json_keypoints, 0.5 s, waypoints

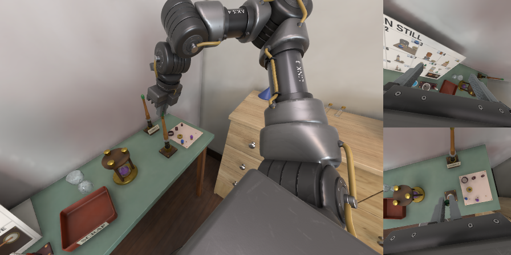R 500 -250 230, 39 8 -92, 19 -98 -1, 12. L 488 347 328, 59 -23 -78, 22 -88 43, 110. Base. Head -42 39. Camera 114 -57 492, 58 -52 -63, -67 -74 0
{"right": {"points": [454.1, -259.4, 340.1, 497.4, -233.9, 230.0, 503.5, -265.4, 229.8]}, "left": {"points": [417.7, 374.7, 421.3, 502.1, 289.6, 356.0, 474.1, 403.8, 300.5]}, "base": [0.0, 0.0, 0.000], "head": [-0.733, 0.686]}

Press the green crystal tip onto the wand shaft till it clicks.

{"right": {"points": [456.9, -259.3, 317.1, 501.6, -238.9, 207.1, 505.4, -258.6, 206.9]}, "left": {"points": [417.4, 374.9, 421.3, 501.8, 289.8, 356.1, 473.9, 404.0, 300.5]}, "head": [-0.731, 0.685]}
